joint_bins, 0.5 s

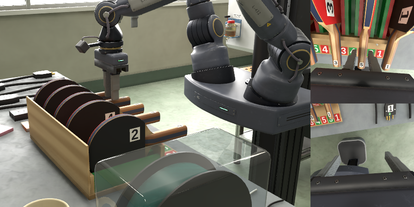R joints -18 7 -3 96 -19 83 19, 395 -205 290, 0 0 -100, 0 -100 0, 110. L joints -23 53 3 69 -22 68 39, 547 2 121, 0 0 -100, 6 -100 0, 28. Torso joints 533. Camera 994 971 460, -49 -81 -33, -86 52 1

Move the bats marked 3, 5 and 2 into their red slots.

128 128 128 128 128 128 128 255 152 96 125 154 128 125 102 64 128
